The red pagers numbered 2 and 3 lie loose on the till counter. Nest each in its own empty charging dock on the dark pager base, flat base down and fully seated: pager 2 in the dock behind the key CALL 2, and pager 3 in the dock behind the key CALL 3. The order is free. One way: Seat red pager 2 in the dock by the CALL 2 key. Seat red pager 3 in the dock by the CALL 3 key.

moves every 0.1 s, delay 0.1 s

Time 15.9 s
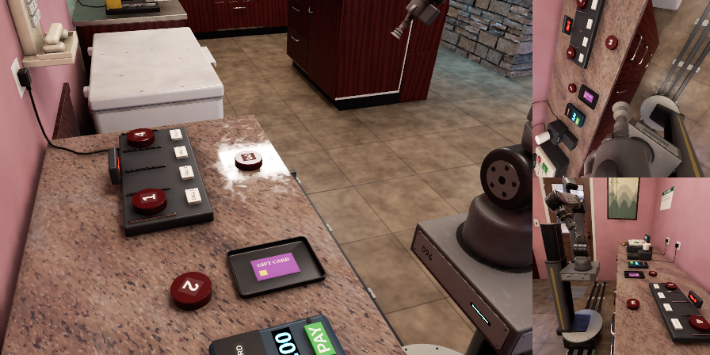C534 R572571489446584497552536578040e625528407

hold
R499501500
R495503501501499499500
R489506502501497499500
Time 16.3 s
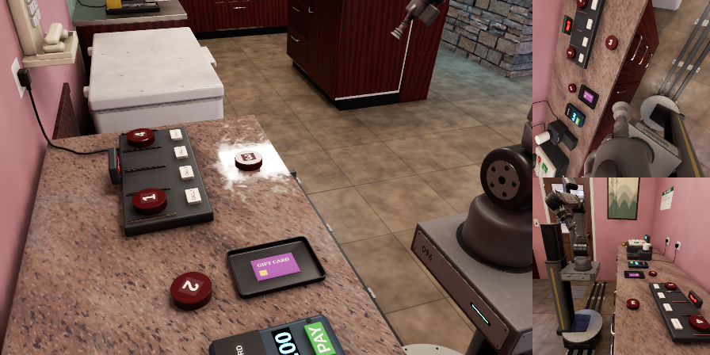C534 R572571489446584497552536578040e625528407

R482510503502496498500
R474515504504494497500
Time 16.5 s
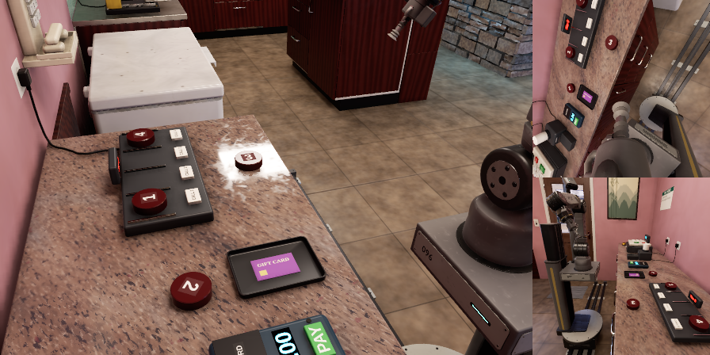C534 R570572490446584497550535579040e624528408

R466519503505492496500
R459523500506490496500
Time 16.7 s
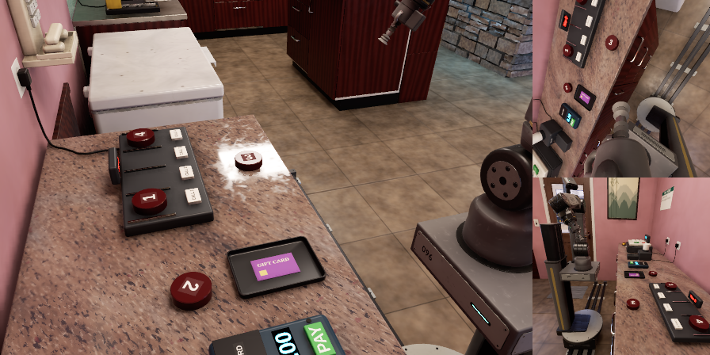C534 R564576490449586497548531582040e623528411

R452526496508488496500
R444529491509486496500
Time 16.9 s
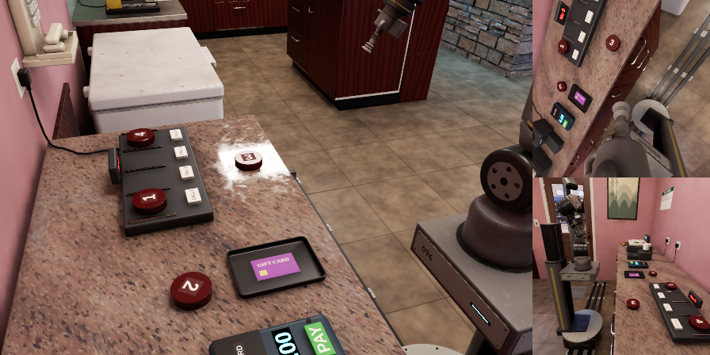C534 R555581490452587497542526587040e621528415

R438532485510484496500
R434534477512483497500e475504518
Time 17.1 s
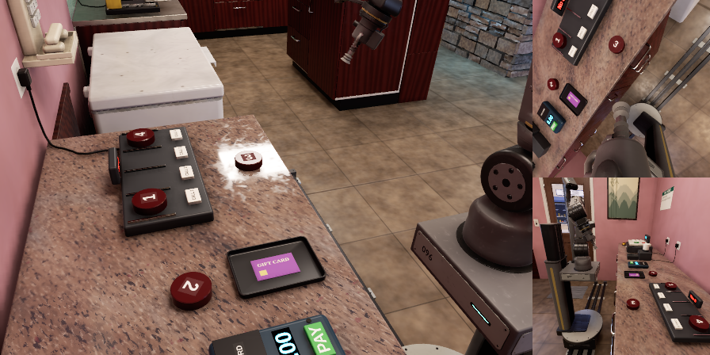C534 R543587488455589498533519592040e617528420

R431536467513481499500e469506512
R426539454514478500500e463508508
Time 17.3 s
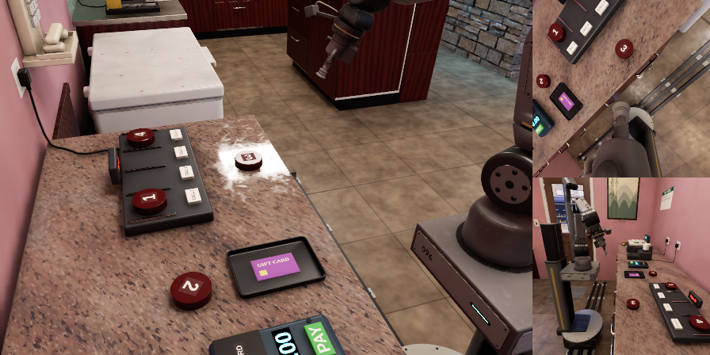C534 R530594484457590500522511597040e612529424

R428540445513478501500e461509503
R435538437513477502500e461510497
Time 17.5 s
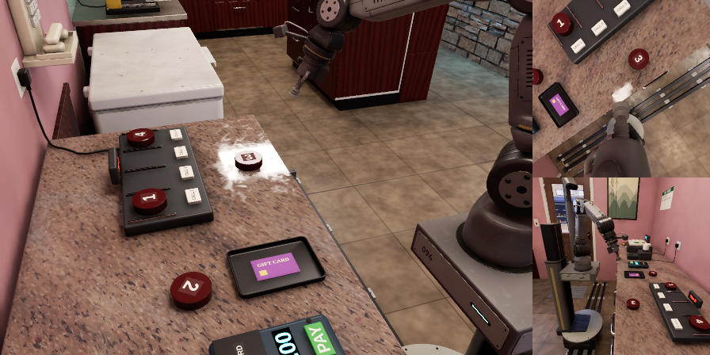C534 R514603473457590502505501600040e604531426

R440537429513477503500e462511491
R447536423511477505500e464513486
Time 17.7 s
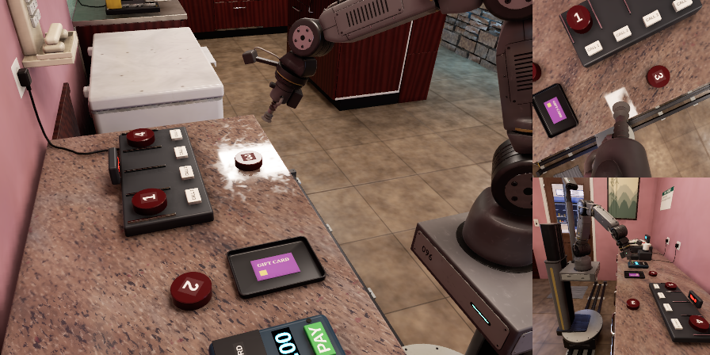C534 R499611459456590503488491599040e595533425

R456534419510477506500
R465531418509478506500
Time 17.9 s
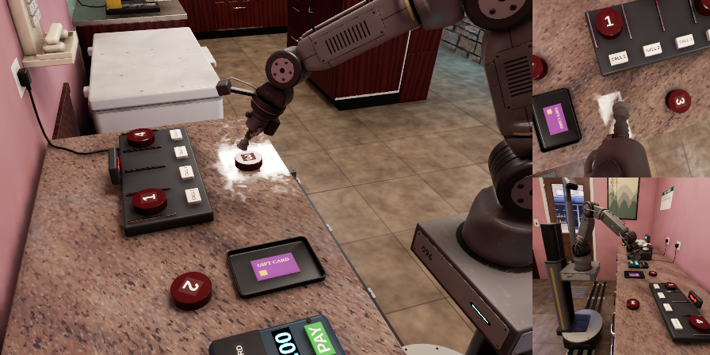C534 R488619442452588502471482594040e587536422

R473529420507479506500
R482526425506481506500
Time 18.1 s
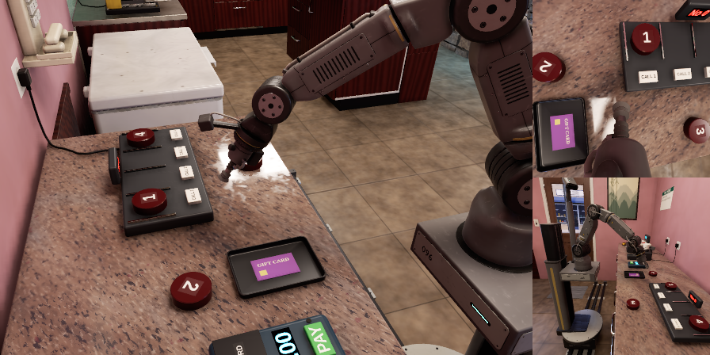C534 R480626424448586500457474586040e580539417

R489522433504483506500
R494518443503486505500
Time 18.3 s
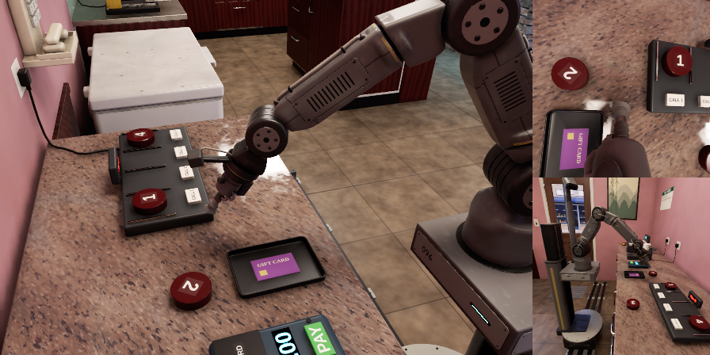C534 R476632407445583496446468578040e576542412

R497515455502489504500
R499511467501492503500
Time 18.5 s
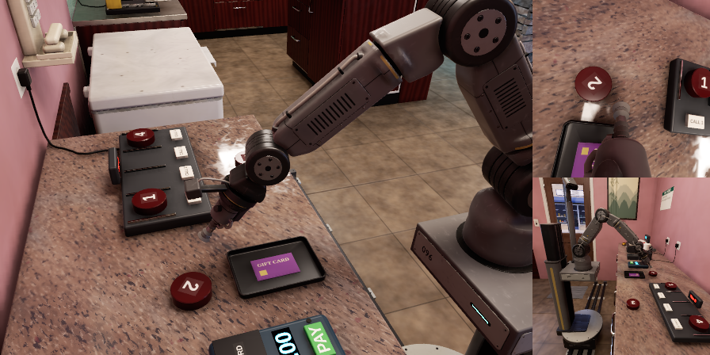C534 R475637394442581491439464570040e573544407

R500506482501495501500
R500502494
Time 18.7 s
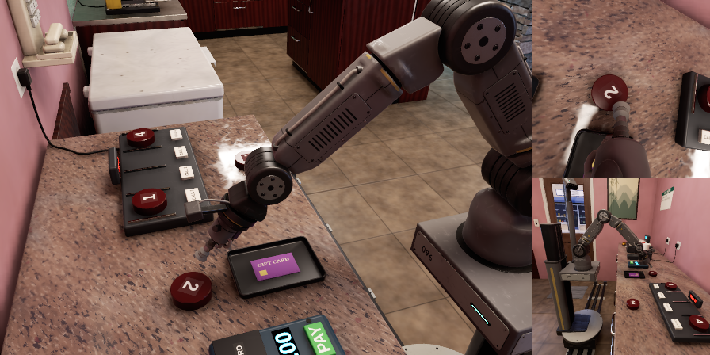C534 R475639386441580488435462566040e572545404

hold
hold
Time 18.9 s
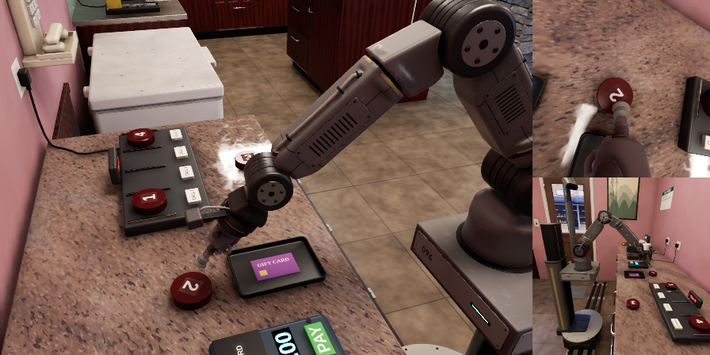C534 R475640384441580488434461564040e571546403

R498505499501500494500
R495509498502500488500
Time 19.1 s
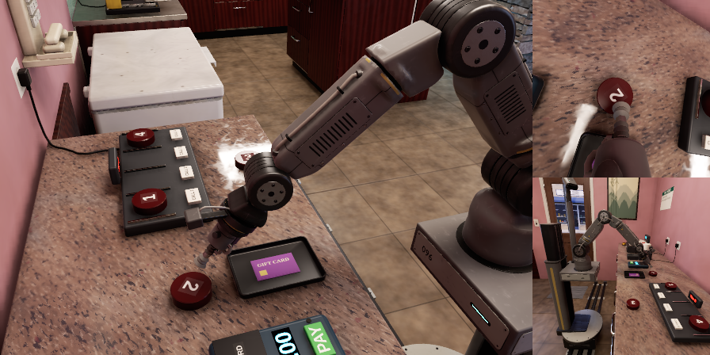C534 R475640384441580488434461564040e571546403

R492512498503500484500
R493513499503500483500
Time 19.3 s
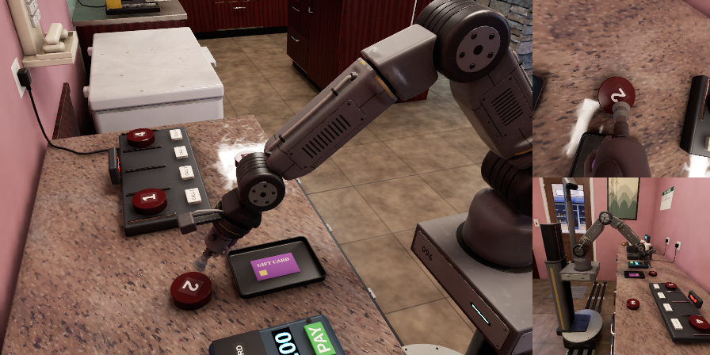C534 R474642384449585489431466564040e569548402

R495513499503500482500
R496513499503500482460
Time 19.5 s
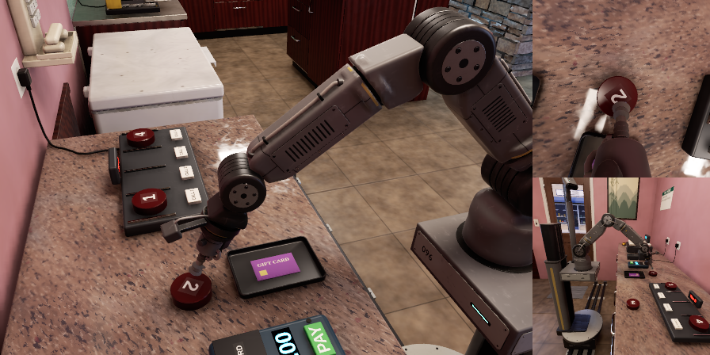C534 R473645383460591492427474563040e564552401

R496513499503500483500
R497513499503500485500
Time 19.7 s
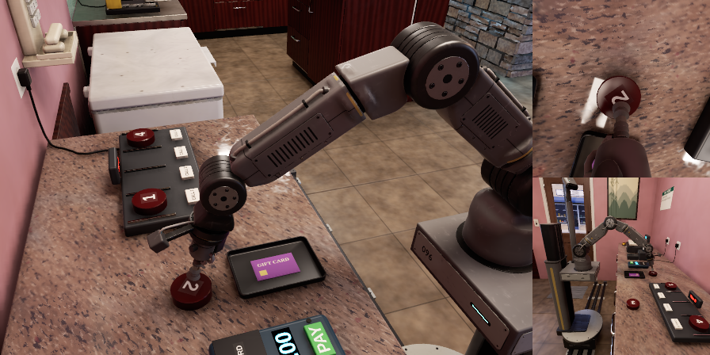C534 R472647383473596494424483562040e560557400

R498512499502500491500
R499511500
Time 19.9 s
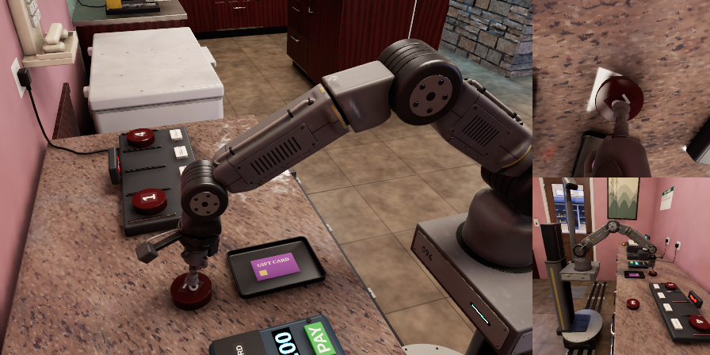C534 R471650383485599497422490562000e556563398

R500507500
hold
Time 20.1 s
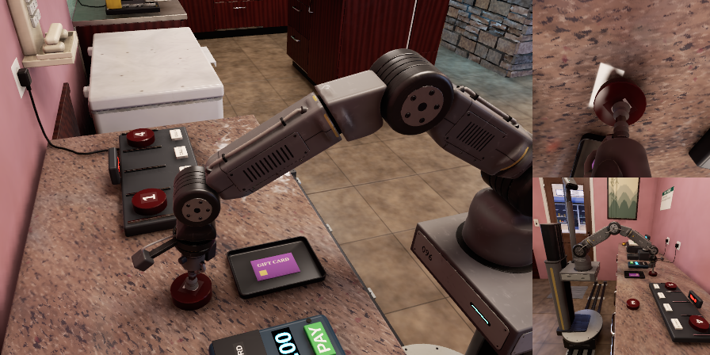C534 R471653383488599498422492562000e554565398

hold
R500495500
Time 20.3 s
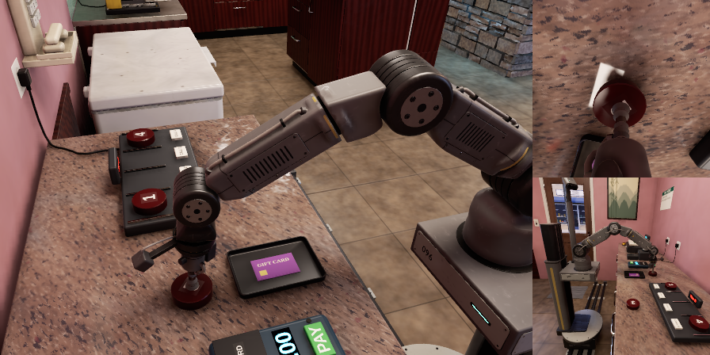C534 R471653383488599498422492562000e554566398

R500487500499500502500
R499478499499500507500
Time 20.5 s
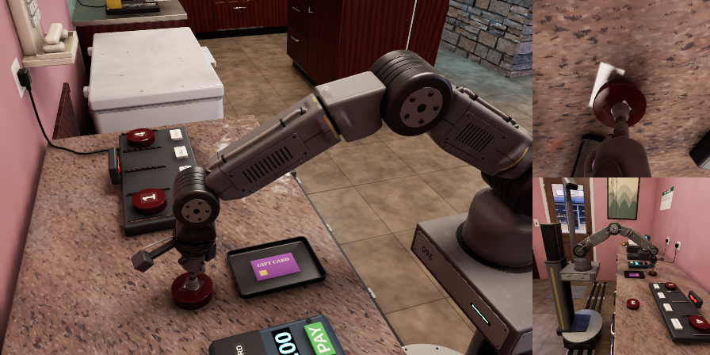C534 R471652383488599498422492562000e554565398

R499474498498499512500
R498474497497499515500
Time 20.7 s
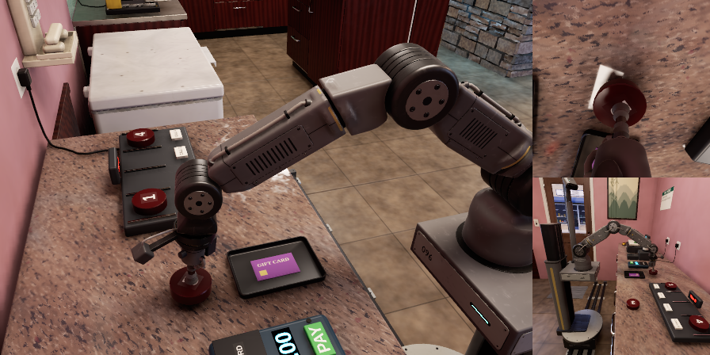C534 R470648383483599497422489562000e557562398

R497477497497499516500
R496479496497499516500
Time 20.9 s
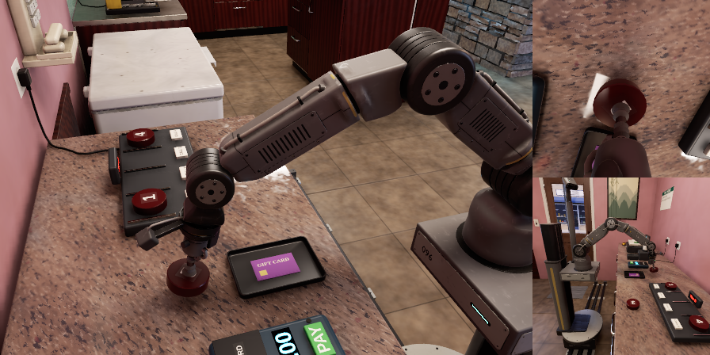C534 R470642382473596494423482562000e561556399

R496480495497499516500
R495478493497499516500
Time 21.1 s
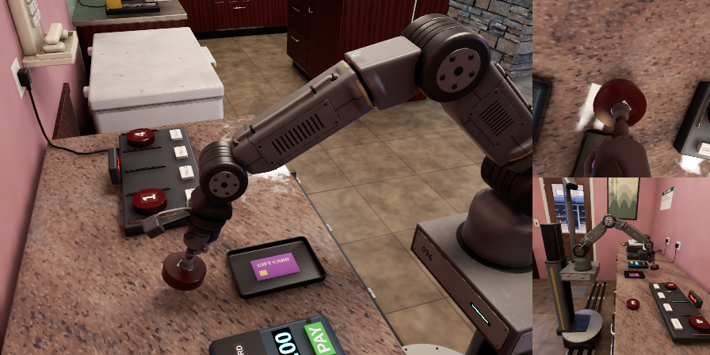C534 R469637381461592491426474562000e565552400

R494477491497499515500
R492481489498499512500
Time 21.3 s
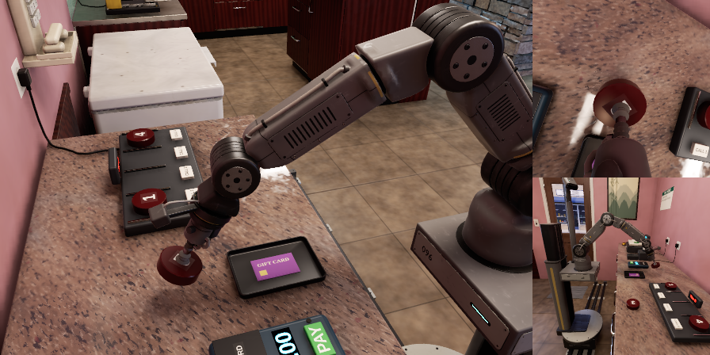C534 R468633380450586489429467562000e568549400

R492486489498499508500
R495493493
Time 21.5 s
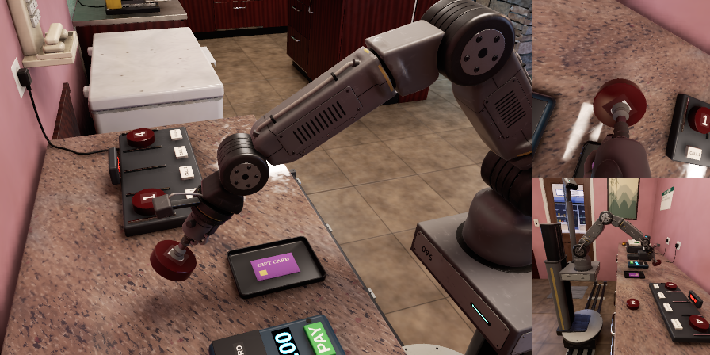C534 R467628377443581487431462562000e570547400

hold
hold
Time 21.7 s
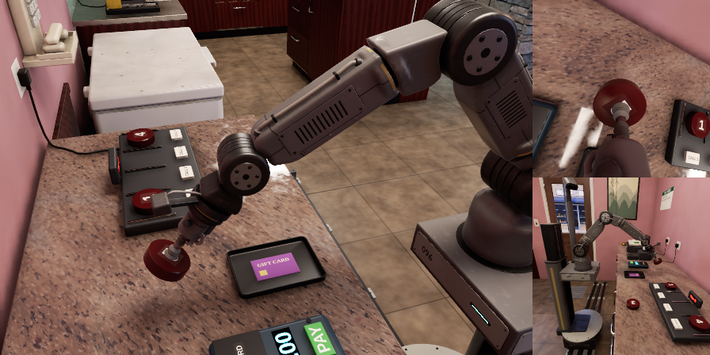C534 R465626375440579485432460562000e571547400

R500500500
hold
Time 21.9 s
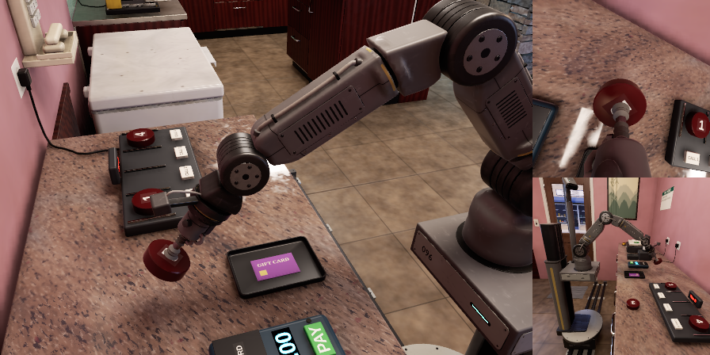C534 R465626375440579485432460562000e571547400

B500498500
B500491500
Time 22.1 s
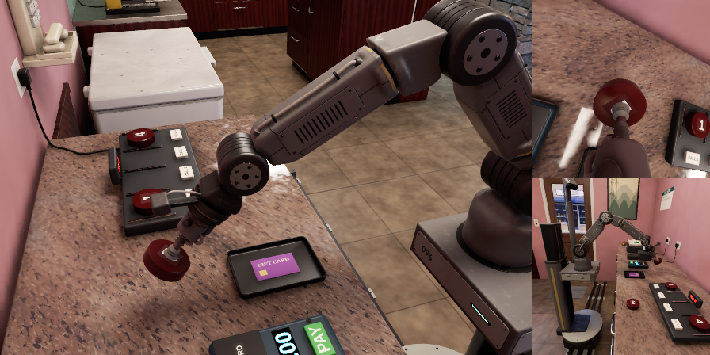C534 R465626375440579485432461562000e571547400

B500480500
B500469500
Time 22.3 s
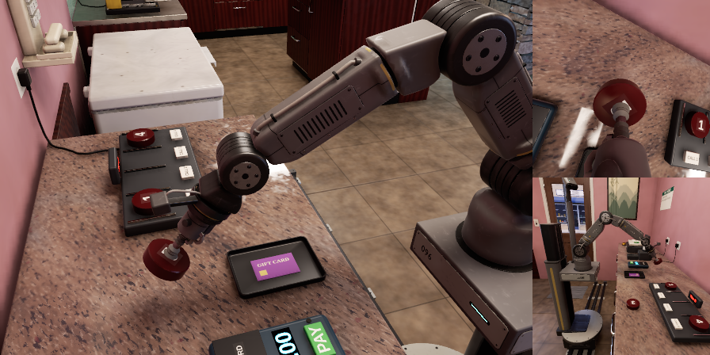C534 R465626376440579485432460562000e570547401

B500460500
B500452500
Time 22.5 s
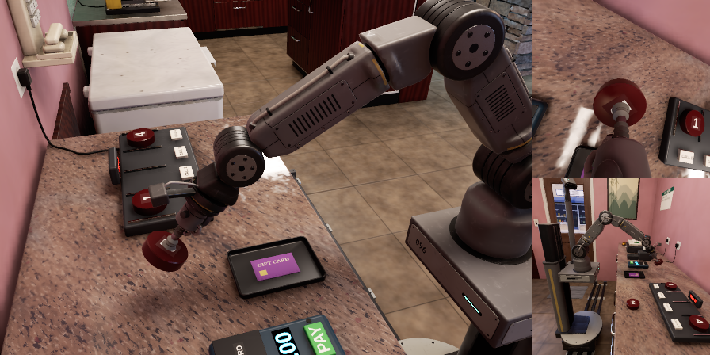C534 R463626383440579485432460562000e568547407

B500445500
B500440500
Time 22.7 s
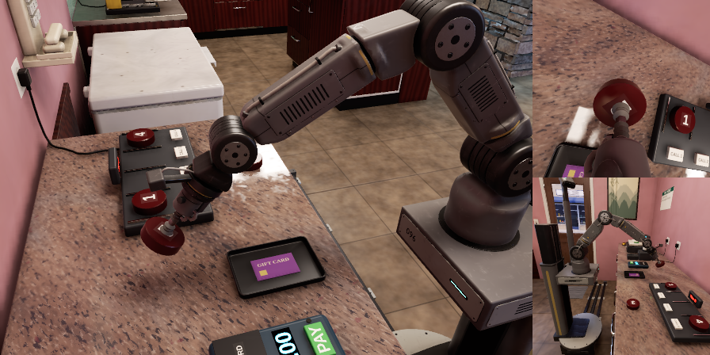C534 R460626392440579485432460562000e565547417

B500436500
B500434500
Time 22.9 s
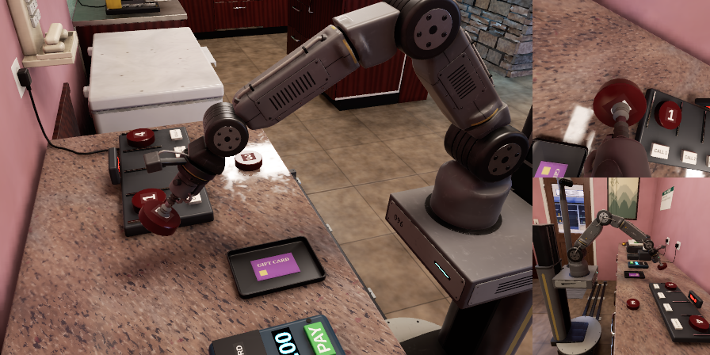C534 R456626405440579485432461562000e561547429

B499434500
B499435500
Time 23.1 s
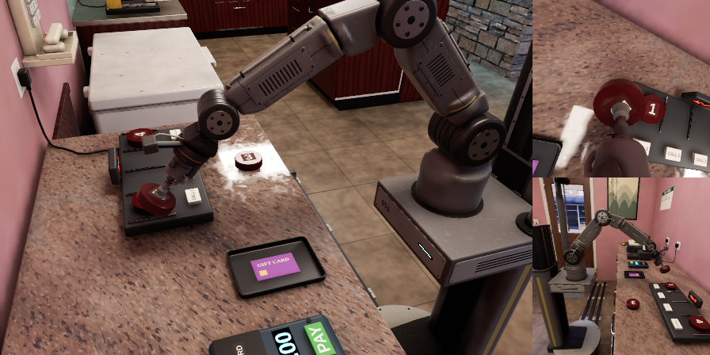C534 R451626419440579485432461562000e556547443

B501437500
B500441500
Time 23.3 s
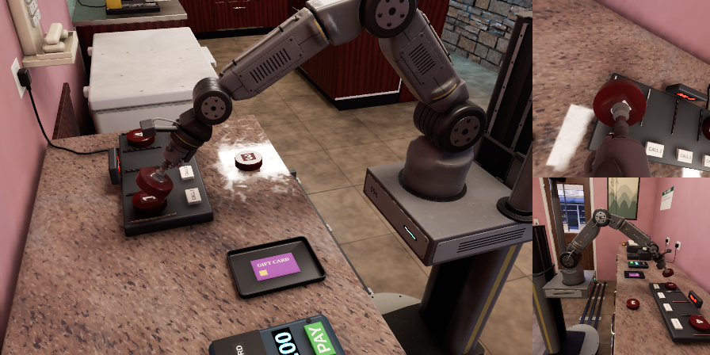C534 R447626433440579485432461562000e552547457

B499448500
B500455500
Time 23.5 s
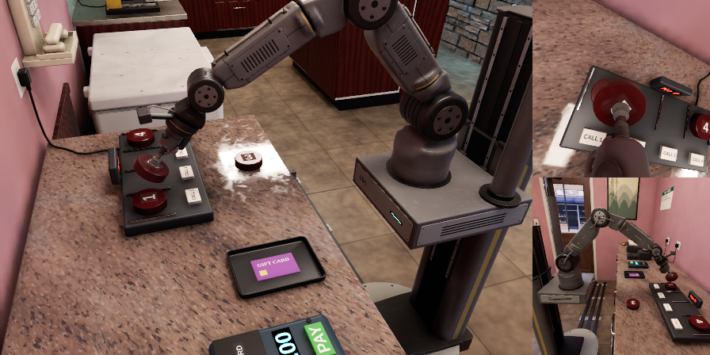C534 R442627446441579485432461562000e548547470

B500463500
R500500500 B500472500
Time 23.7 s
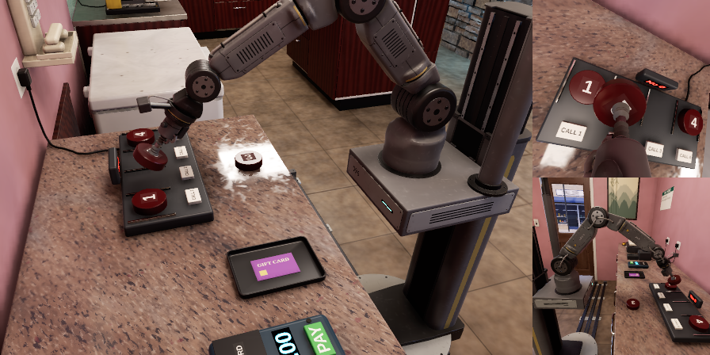C534 R439626456440579485432461562000e545547480

B500483500
B500493500
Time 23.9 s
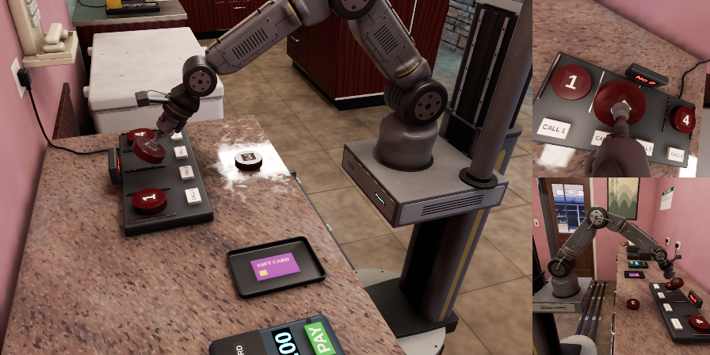C534 R437626462440579485432461562000e543547486

hold
hold
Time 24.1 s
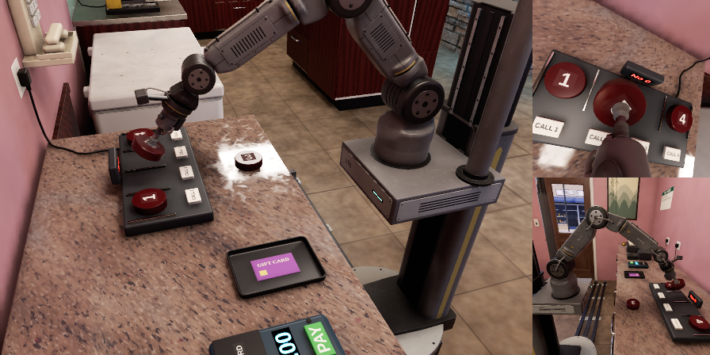C534 R437626464441579485432461562000e542547488

hold
hold
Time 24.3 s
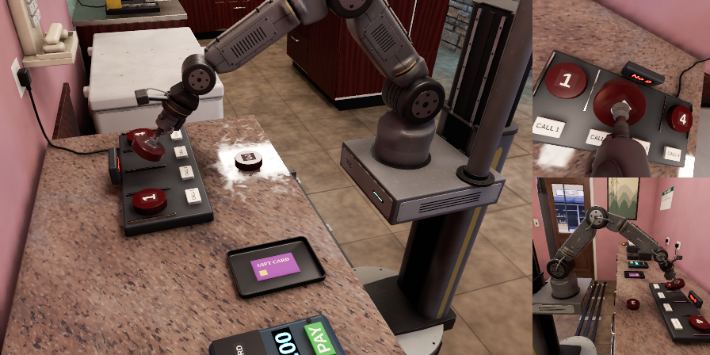C534 R437626463440579485432461562000e542547488

R500507500500500502500
R500514500499500504500
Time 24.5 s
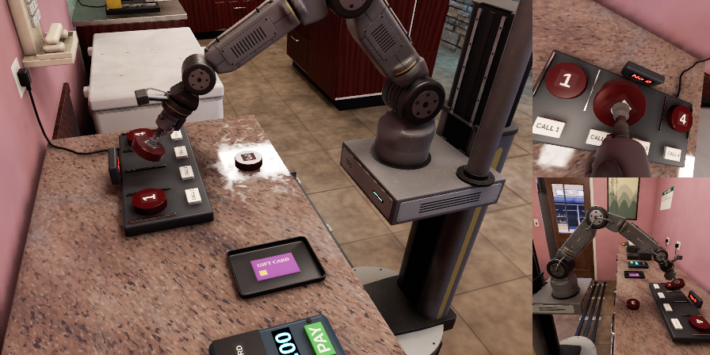C534 R437626463440579485432461562000e542547488

R500514500500500500500
R500509500501500496500
